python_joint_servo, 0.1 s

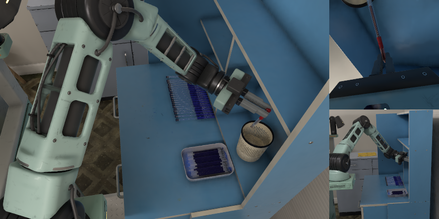R joints -66 49 -27 102 -74 65 -19, 736 102 275, 73 -67 -16, 68 68 28, 10. Torso joints 668. Camera 418 -259 795, 9 61 -78, 99 -16 -1
arm.servo_j([-1.150, 0.855, -0.469, 1.785, -1.283, 1.142, -0.337])
arm.gripper.move(0.010)
torso.move(0.668)

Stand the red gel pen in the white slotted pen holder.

arm.servo_j([-1.122, 0.928, -0.468, 1.777, -1.304, 1.101, -0.271])
arm.gripper.move(0.000)
